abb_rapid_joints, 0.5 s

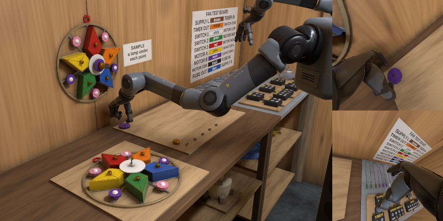R joints 97 38 -68 80 -112 82 -117, 604 54 343, 0 0 -100, 100 0 0, 96, tips 17 -13 122, 29 106 123, 6 107 125, -18 107 121. L joints 12 42 24 67 30 -64 3, 503 688 40, -5 -3 -100, -85 -53 6, 33, tips 17 -12 110, 27 -80 111, 6 -43 75, -13 -40 67. Torso joints 675. Base. Camera -774 895 586, 89 -28 -36, -30 -95 0
T_ROB_R: MoveAbsJ [97.0,38.3,-68.2,80.0,-111.8,82.5,-117.4], vmax, fine, tool0;
T_ROB_R: g_MoveTo 96.0;
T_ROB_R: Set_thumb [16.8,-12.7,121.9];
T_ROB_R: Set_index [29.1,106.0,123.5];
T_ROB_R: Set_middle [5.6,107.0,124.6];
T_ROB_R: Set_ring [-18.0,106.8,121.1];
T_ROB_L: MoveAbsJ [12.0,41.5,23.7,67.0,29.8,-63.6,3.3], vmax, fine, tool0;
T_ROB_L: g_MoveTo 32.9;
T_ROB_L: Set_thumb [17.0,-12.1,110.3];
T_ROB_L: Set_index [26.9,-79.6,111.2];
T_ROB_L: Set_middle [5.6,-43.5,74.7];
T_ROB_L: Set_ring [-13.1,-40.3,66.6];
Set_torso [674.9];
Set_base [0.0,0.0,0.0];

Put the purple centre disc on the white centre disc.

T_ROB_L: MoveAbsJ [12.7,40.4,22.4,62.5,29.4,-59.1,2.3], vmax, fine, tool0;
T_ROB_L: g_MoveTo 25.5;
T_ROB_L: Set_thumb [17.0,-17.1,107.3];
T_ROB_L: Set_index [25.9,-74.6,109.2];
T_ROB_L: Set_middle [5.6,-43.6,74.2];
T_ROB_L: Set_ring [-13.2,-40.2,65.9];
Set_base [0.0,0.1,0.0];
